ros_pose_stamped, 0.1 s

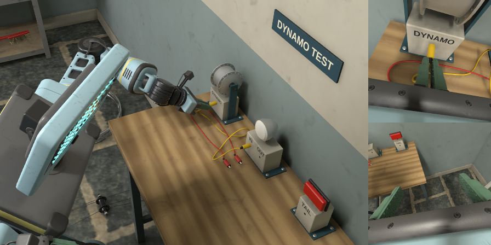R 348 -329 368, 79 24 -56, 37 -92 11, 110. L 510 523 56, 70 41 -59, 51 -86 0, 6. Base. Camera 551 -675 1067, -7 73 -67, 99 10 0
right_pose: {position: {x: 0.3480, y: -0.3293, z: 0.3684}, orientation: {x: -0.861, y: -0.191, z: -0.469, w: 0.038}}
right_gripper: {position: 0.1100}
left_pose: {position: {x: 0.5103, y: 0.5229, z: 0.0556}, orientation: {x: -0.858, y: -0.237, z: -0.439, w: 0.119}}
left_gripper: {position: 0.0056}
base: {forward: 0.0000, left: 0.0000, turn_left: 0.000}

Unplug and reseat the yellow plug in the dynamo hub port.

right_pose: {position: {x: 0.3518, y: -0.3272, z: 0.3678}, orientation: {x: -0.862, y: -0.192, z: -0.468, w: 0.037}}
left_pose: {position: {x: 0.5262, y: 0.5335, z: 0.0515}, orientation: {x: -0.854, y: -0.237, z: -0.446, w: 0.120}}
left_gripper: {position: 0.0000}
